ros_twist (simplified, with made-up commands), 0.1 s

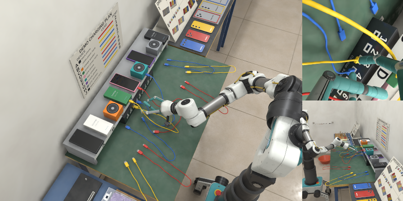R 632 -150 53, 82 1 -57, 57 1 82, 49, tips 0 53 154, 17 10 199, -17 10 199. Base. Camera 223 572 1385, 25 -49 -83, -90 -44 -1

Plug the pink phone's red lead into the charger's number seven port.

twist: {linear: {x: -0.170, y: 0.020, z: 0.083}, angular: {x: 0.01, y: -0.04, z: 0.18}}
gripper: {position: 0.049}
thumb: {thumb_x: 0.000, thumb_y: 0.000, thumb_z: 0.000}
index: {index_x: 0.000, index_y: 0.000, index_z: 0.000}
middle: {middle_x: 0.000, middle_y: 0.000, middle_z: 0.000}
cmd_vel: {linear: {x: 0.000, y: 0.000}, angular: {z: 0.00}}
